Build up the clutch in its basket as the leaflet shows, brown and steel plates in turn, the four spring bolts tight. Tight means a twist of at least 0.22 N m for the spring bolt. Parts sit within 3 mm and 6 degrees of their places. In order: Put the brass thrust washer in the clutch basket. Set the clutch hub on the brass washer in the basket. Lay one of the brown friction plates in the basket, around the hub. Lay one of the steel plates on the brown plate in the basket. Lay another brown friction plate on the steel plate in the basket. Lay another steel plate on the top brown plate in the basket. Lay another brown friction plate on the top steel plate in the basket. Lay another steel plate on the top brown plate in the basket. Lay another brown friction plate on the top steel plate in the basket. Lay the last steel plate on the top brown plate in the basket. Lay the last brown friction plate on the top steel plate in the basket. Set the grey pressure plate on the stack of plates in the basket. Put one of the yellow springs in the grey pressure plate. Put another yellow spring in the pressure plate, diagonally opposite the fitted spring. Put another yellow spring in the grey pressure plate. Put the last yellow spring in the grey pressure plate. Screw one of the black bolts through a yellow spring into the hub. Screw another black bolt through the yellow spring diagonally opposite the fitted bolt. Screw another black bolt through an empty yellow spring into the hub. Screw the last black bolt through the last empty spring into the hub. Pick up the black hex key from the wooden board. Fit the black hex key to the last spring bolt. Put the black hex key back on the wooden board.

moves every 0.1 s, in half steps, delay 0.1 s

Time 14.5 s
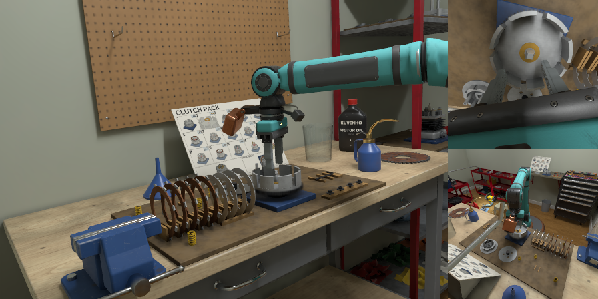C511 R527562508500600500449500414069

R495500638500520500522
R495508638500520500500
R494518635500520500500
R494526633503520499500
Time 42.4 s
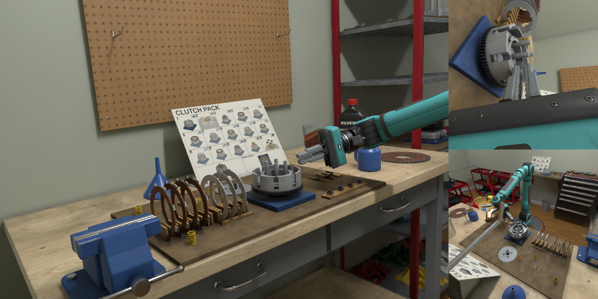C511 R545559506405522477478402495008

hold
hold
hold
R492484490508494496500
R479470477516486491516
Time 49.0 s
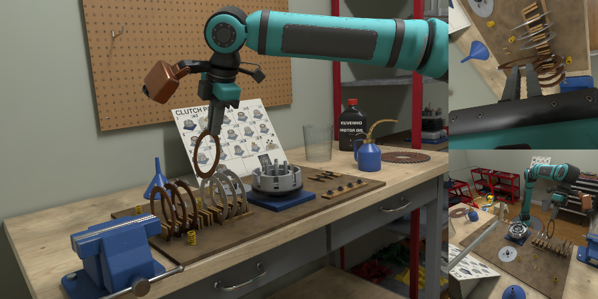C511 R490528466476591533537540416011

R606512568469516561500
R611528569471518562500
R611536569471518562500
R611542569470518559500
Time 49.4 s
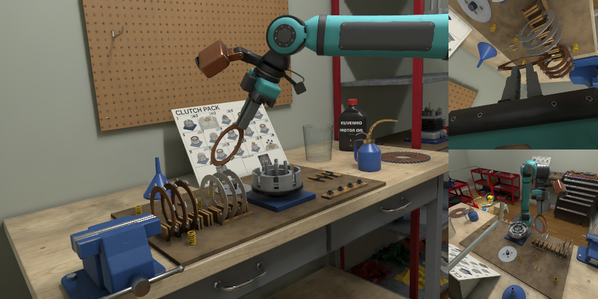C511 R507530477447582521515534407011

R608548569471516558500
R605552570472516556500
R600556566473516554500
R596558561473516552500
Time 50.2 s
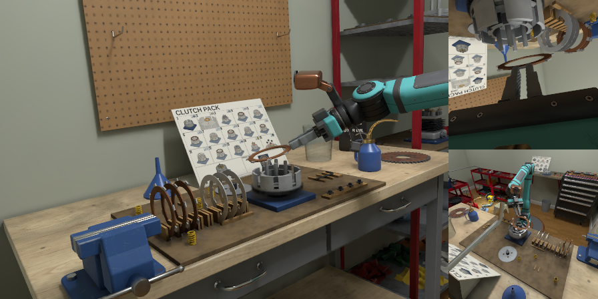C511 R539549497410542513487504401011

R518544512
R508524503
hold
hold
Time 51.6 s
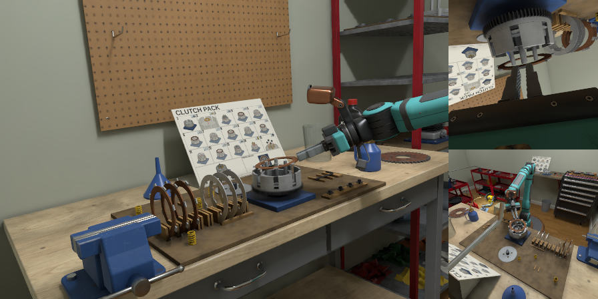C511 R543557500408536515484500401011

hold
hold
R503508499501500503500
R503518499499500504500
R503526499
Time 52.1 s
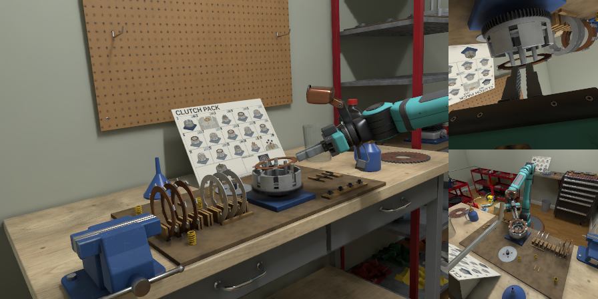C511 R542557499408536515484500401011

R501524498501500503500
R501518498
R501512498500500500510
R501506498500500500509
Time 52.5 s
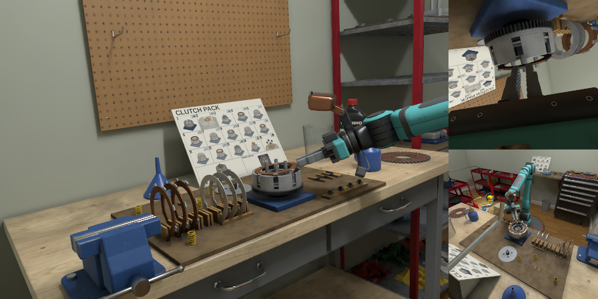C511 R542561499407535515484500401011

hold
hold
hold
hold
R519486496
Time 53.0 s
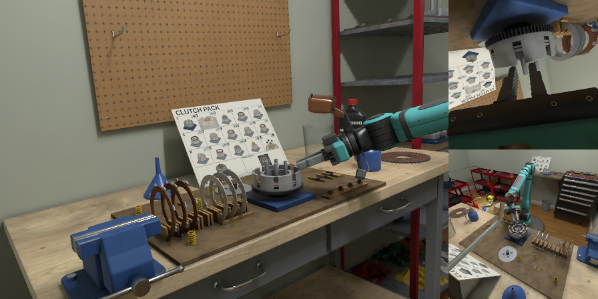C511 R542562499407535515484499401020

R534476492500500500496
R523470484496506495500
R496472478495514489500
R467474473493520486500
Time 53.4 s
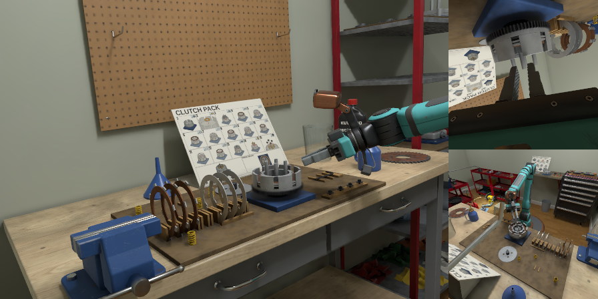C511 R545559497409537517481498402016

R455478470492522483500
R453478469491524484500
R454480467491524484500
R454482467491524484500
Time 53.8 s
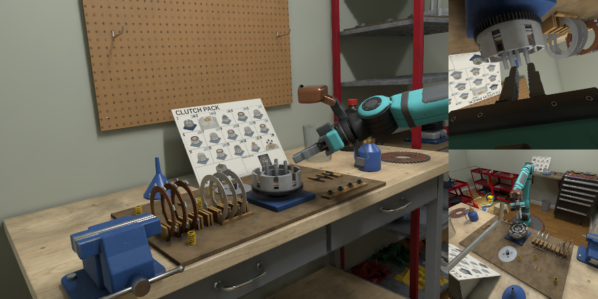C511 R538556493415546525470496405016

R453488466489524483500
R452492468489524483500
R453496469491524484500
R453498469491524484500
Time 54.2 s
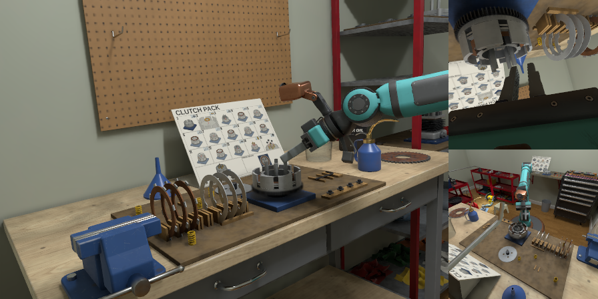C511 R530555488423556532457494410016

R454496467491524484500
R454498467489524483500
R456498468489524483500
R456498468491524484500
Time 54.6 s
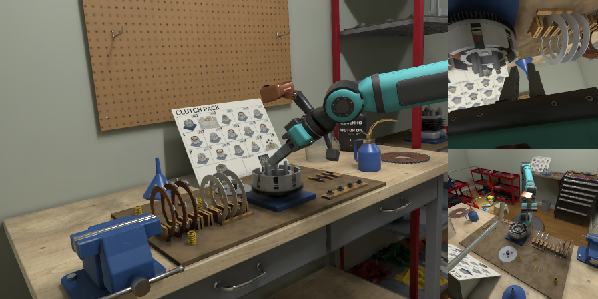C511 R522555483434564539445493417016

R454496467491524484500
R456498466492524483500
R456496466491524482500
R456498466489522483500
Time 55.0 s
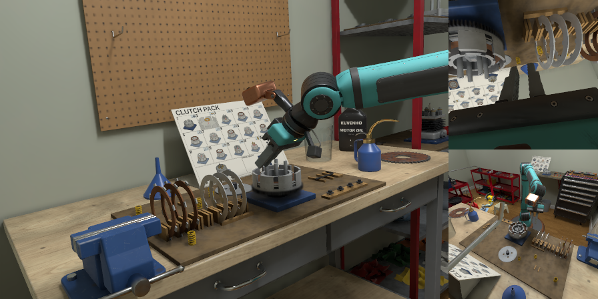C511 R513555477448573544432495427016

R456498466489522483500
R458498465491522484500
R460496466491522484500
R466496472493518486500
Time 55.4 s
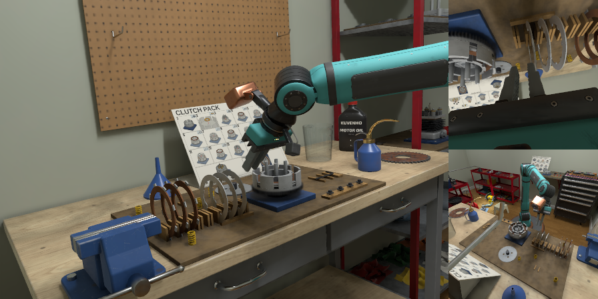C511 R506555472461580545423498436016

R476496479495514489500
R486498488
hold
R499496497
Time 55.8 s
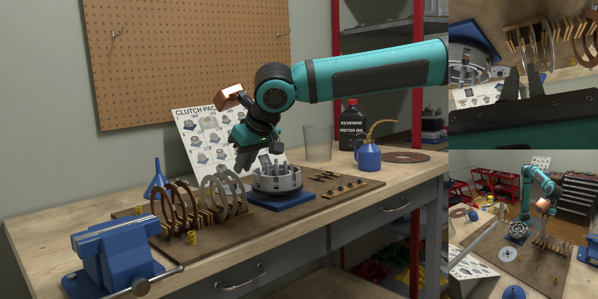C511 R502555469467583545419500441016

hold
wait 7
R506496502
hold
hold
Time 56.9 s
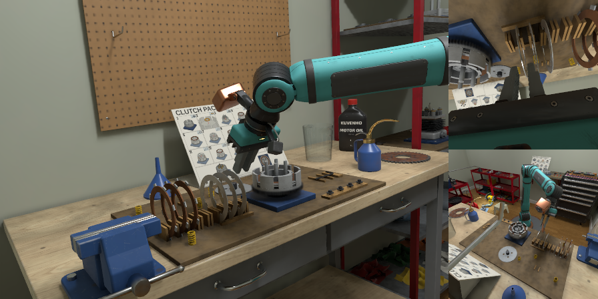C511 R502555469467583545419500441016

hold
hold
R497512508498500499500
R490524515
R487534520
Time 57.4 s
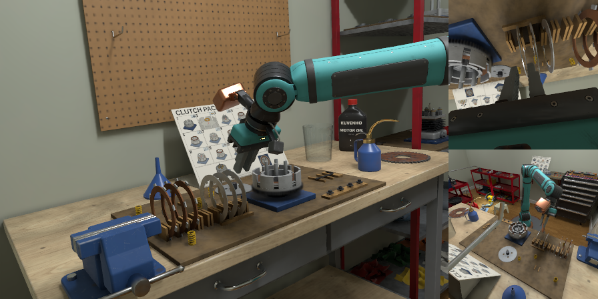C511 R502556470467583545419500441016

R487534520499502502500
R493524514
R496514509
R499506504
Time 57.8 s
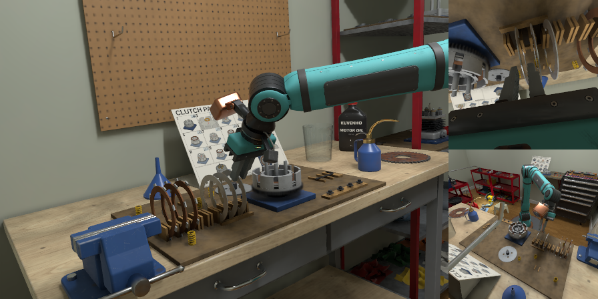C511 R500561473467583545419500442016

hold
hold
R503496499500500500484
hold
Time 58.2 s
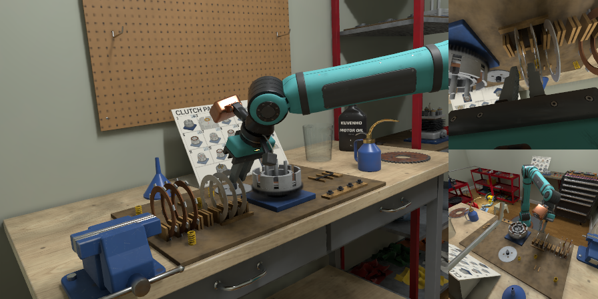C511 R499562473467583545419500442016

hold
hold
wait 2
R504474501
R504450501
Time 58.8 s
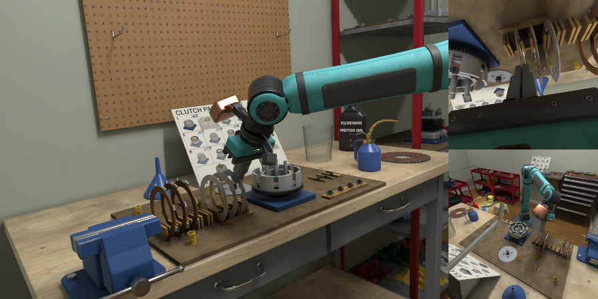C511 R499562473468583545419500442001

R504414501
R503388499
R503368499
R504364501499498502500
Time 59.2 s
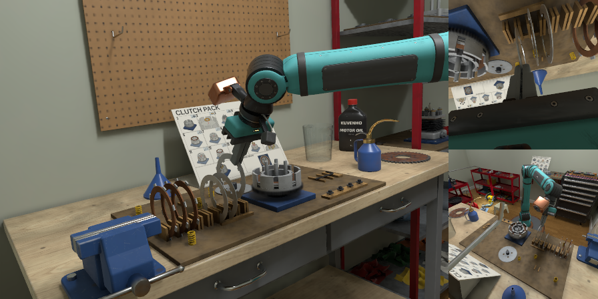C511 R500548473468583545419500442001

R513380509492498509500
R526408519483498518500
R544456534467498531500
R560498547458498542500
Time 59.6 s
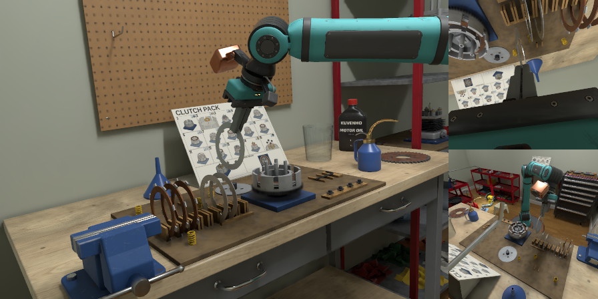C511 R502530475462584539420492441001

R572528555448498549500
R577538558446496553500
R576540560445496554500
R577538561446498553500
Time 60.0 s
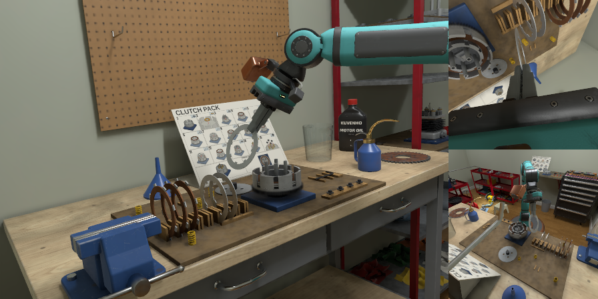C511 R513535483440578514428454447001

R576536563446498553500
R579534562445498554500
R578532564445498554500
R578532564446498553500
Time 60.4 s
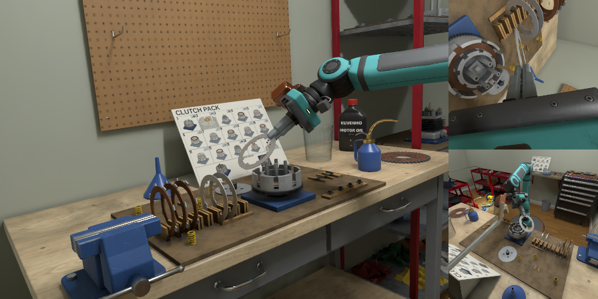C511 R527543495417554489451418469001

R573542560450498551500
R563556554456500545500
R545562537469500532500
R526558519
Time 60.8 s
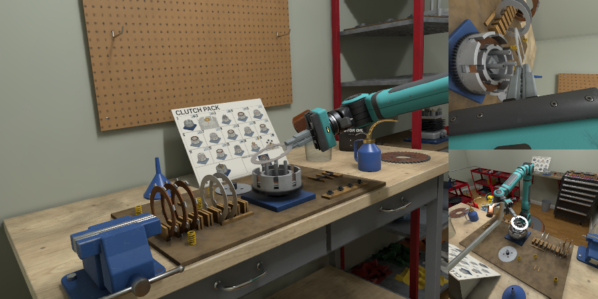C511 R537550503407529478473404490001

R510540507
hold
R503506499
hold
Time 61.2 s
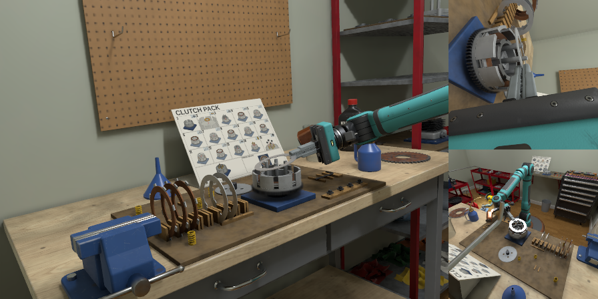C511 R539557505405523477478403495001

hold
R501496498499500502500
hold
hold
hold
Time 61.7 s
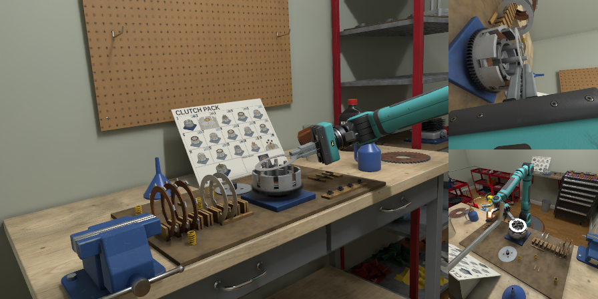C511 R539557505405522477478403495001

hold
hold
R499498497
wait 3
R502504497
R502508497
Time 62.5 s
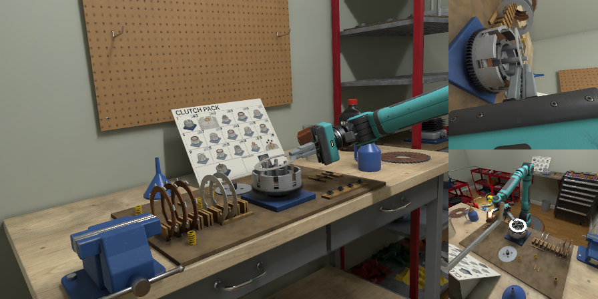C511 R539557505405522477478403495001

R502514497
R502516497
R501516498
R501514498
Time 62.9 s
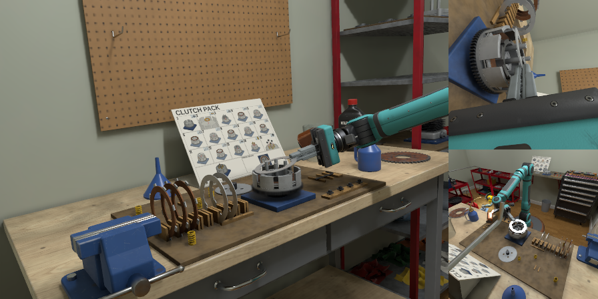C511 R539559504405522477478403495001

R501512498
R499508497
R501506498
hold
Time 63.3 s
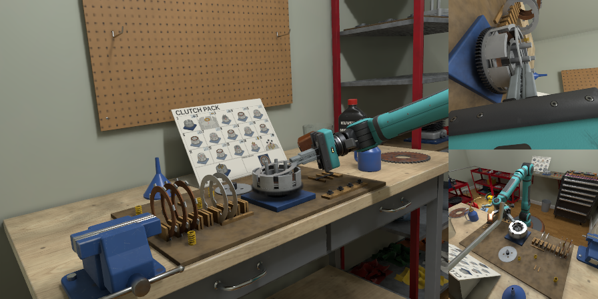C511 R539562504405522477478403495001

R500502500
R501500498500500500510
R501500498500500500508
hold
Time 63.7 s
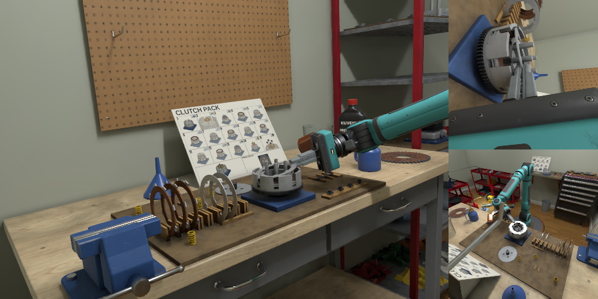C511 R539562504405522477478403495009

R501498498
R503498499
R512494501
R521492504
R530486505
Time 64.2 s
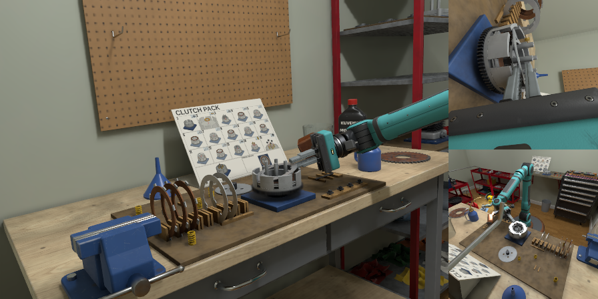C511 R539562504405522477478403495008

R532480507
R530476505
R527474506
R519480503
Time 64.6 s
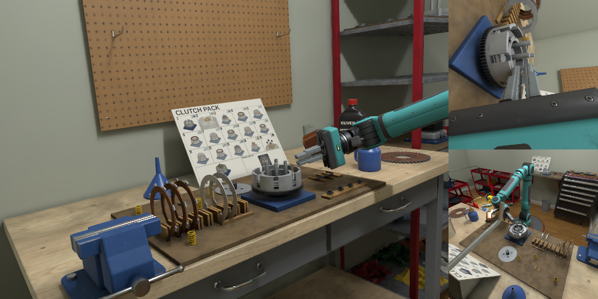C511 R544559506405522477478402495008

hold
hold
hold
R492484490507494497500
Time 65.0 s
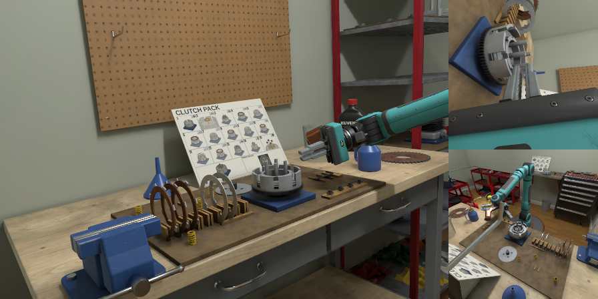C511 R546558506405522477478403495008

R480468480516488491516
R458456458530474484500
R437452439544464477500
R420466425555454472500
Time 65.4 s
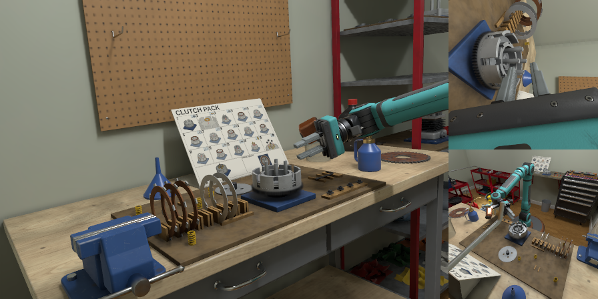C511 R540552501411533470472406479024

R412482420560450468500
R408496418564446466500
R408502418565446467500
R409504420565444467500
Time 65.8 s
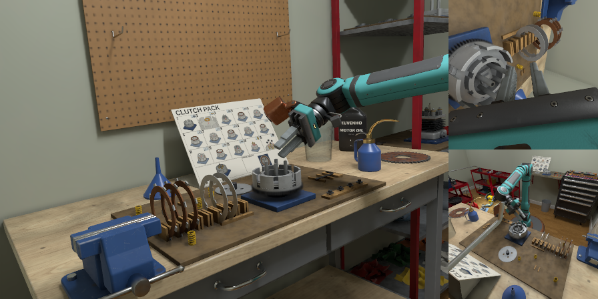C511 R527550489428558463467424444024

R409504423565446467500
R408504425564446466500
R410504426564446466500
R409502427564446466500
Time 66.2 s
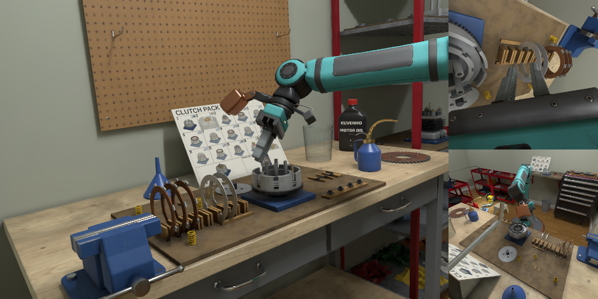C511 R509552475457586472481461410024

R409500430565446467500
R408498432565446467500
R408496432565446467500
R406494432564446466500
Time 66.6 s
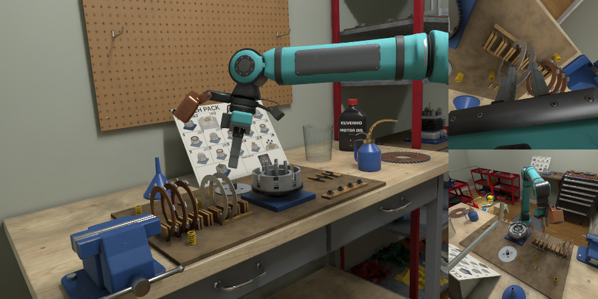C511 R493552464481598497507499400024

R406492432564446466500
R406492435563446467500
R411490439562450469500
R426490449551458474500
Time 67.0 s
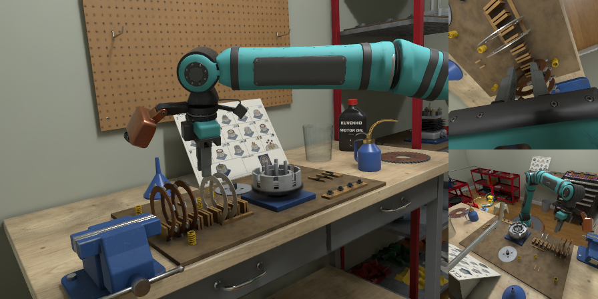C511 R479552455495597525536525410024

R444490461539468481500
R468492479
R487494491511490495500
hold
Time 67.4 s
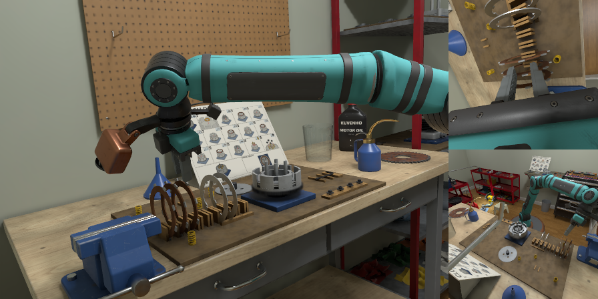C511 R470550449499589545554538425024

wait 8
R504496501
hold
hold
R503512509
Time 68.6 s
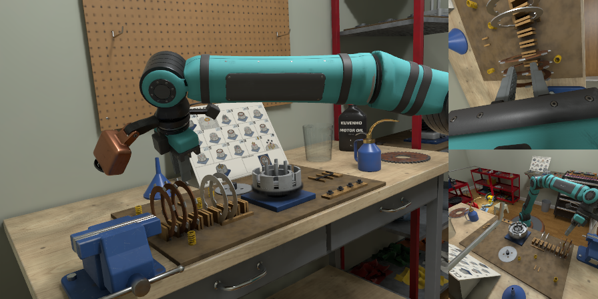C511 R470550449499589545555538426024

R503524517500502500500
R504532519
R505528518
R504520512
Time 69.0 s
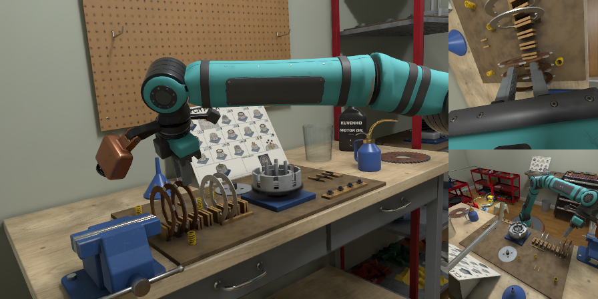C511 R470554451500589545554538425024

R504512508
R502504504
hold
hold
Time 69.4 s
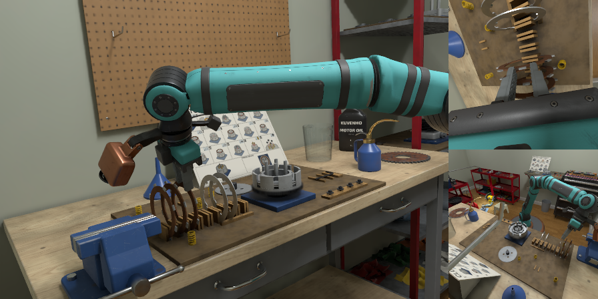C511 R470557453500589545554538425024

R503496499499500502476
hold
hold
hold
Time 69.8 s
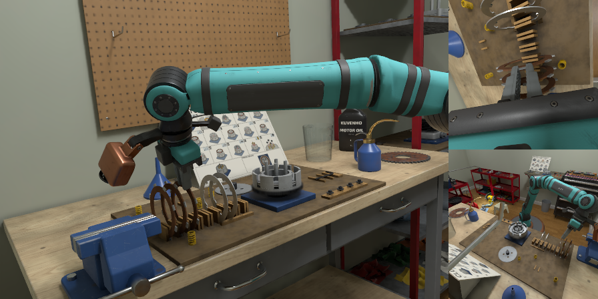C511 R470557453499589545554538425011

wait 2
R503476499
R504454501
R513426506498500506500
R524412514495502511500
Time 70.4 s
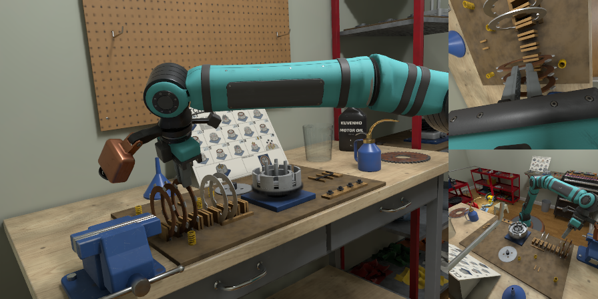C511 R470555453499589545554538425011

R549410530489506524500
R571418545483510537500
R588426556477512545500
R594428558475514548500
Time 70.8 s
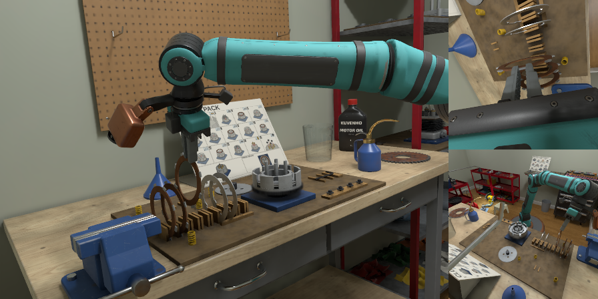C511 R476541457491591540548540421011

R596432559474514550500
R594440560474514550500
R598464563476514551500
R601490565475514553500
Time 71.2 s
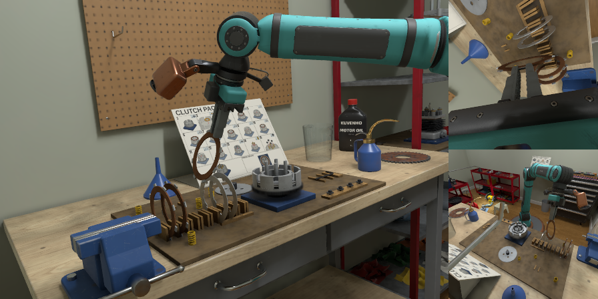C511 R491531466467590529530539413011

R604516564475514553500
R606528565475514553500
R603538566475514553500
R600542566474516550500
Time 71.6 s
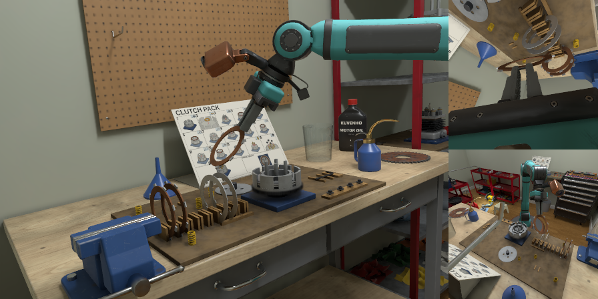C511 R507531477443580519512532406011

R598548565474516550500
R598552565475514548500
R598554563475514548500
R598554563476514547500
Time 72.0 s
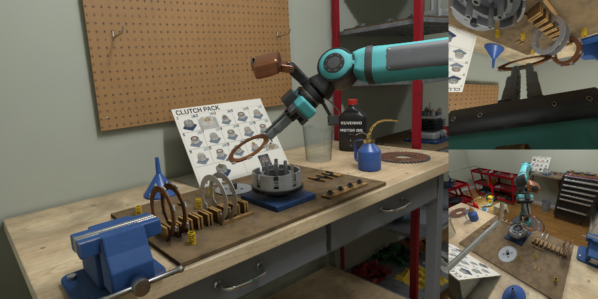C511 R526540489421560513496516401011

R590560560478514543500
R580564553482514538500
R557564538487510527500
R533556522492506516500
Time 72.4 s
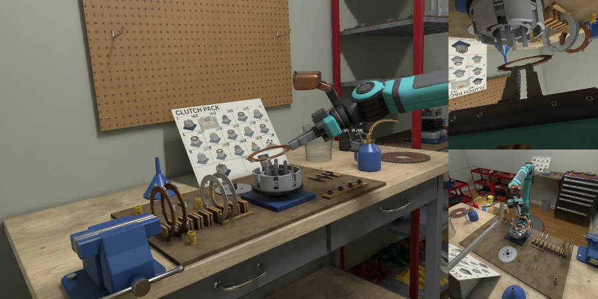C511 R540551498410541513486502401011

R513538509
hold
hold
hold
